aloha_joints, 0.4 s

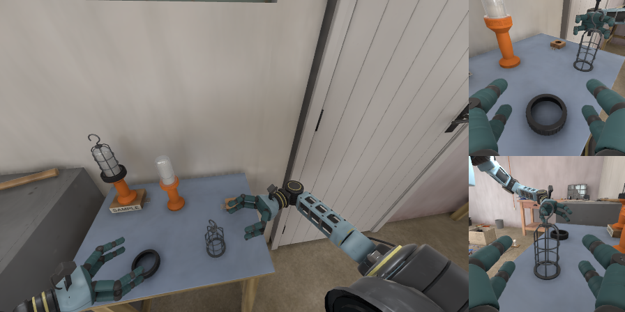R joints -2 40 -3 87 130 -90 -6, 393 -206 93, -1 100 1, 100 1 0, 83, tips 18 -49 131, 19 50 131, -19 49 131, -19 -50 131. L joints 16 66 -44 116 128 -28 12, 434 109 82, 33 -88 -34, -94 -35 0, 93, tips 19 55 131, 19 -55 131, -19 -54 132, -19 54 131. Torso joints 647. Base. Camera 128 -42 580, 70 -38 -61, -48 -88 0
[0.276, 1.160, -0.770, 2.016, 2.229, -0.493, 0.205, 0.84, 0.019, 0.055, 0.131, 0.019, -0.055, 0.131, -0.019, -0.054, 0.132, -0.019, 0.054, 0.131, -0.029, 0.696, -0.050, 1.525, 2.273, -1.569, -0.099, 0.74, 0.018, -0.049, 0.131, 0.019, 0.050, 0.131, -0.019, 0.049, 0.131, -0.019, -0.050, 0.131, 0.647, 0.000, 0.000, 0.000]

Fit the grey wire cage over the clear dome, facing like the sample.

[0.276, 1.160, -0.770, 2.016, 2.229, -0.493, 0.205, 0.84, 0.019, 0.055, 0.130, 0.019, -0.055, 0.130, -0.019, -0.055, 0.131, -0.019, 0.055, 0.131, -0.025, 0.588, -0.156, 1.616, 2.165, -1.422, -0.078, 0.63, 0.018, -0.041, 0.131, 0.019, 0.045, 0.131, -0.019, 0.042, 0.131, -0.019, -0.043, 0.131, 0.647, 0.000, 0.000, 0.000]
